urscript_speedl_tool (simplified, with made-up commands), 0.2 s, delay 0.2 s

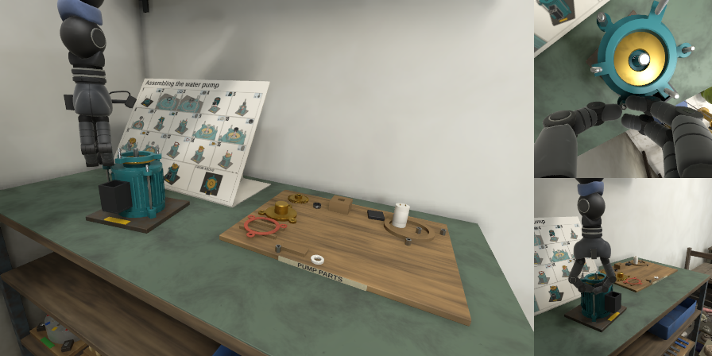R -375 174 600, 0 100 0, 45 0 -89, 1, tips 0 -13 159, 15 13 160, -15 9 160. Base. Camera 303, 1 30 95, 100 -4 0

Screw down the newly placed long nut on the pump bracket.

speedl(in_tool([0.001, -0.008, 0.001, 0.00, 0.03, 0.86]), a=5)
rq_move(255)
set_thumb([0.000, -0.009, 0.003])
set_index([0.000, 0.006, 0.002])
set_middle([0.000, -0.005, -0.006])
set_base([0.000, 0.000, 0.00])
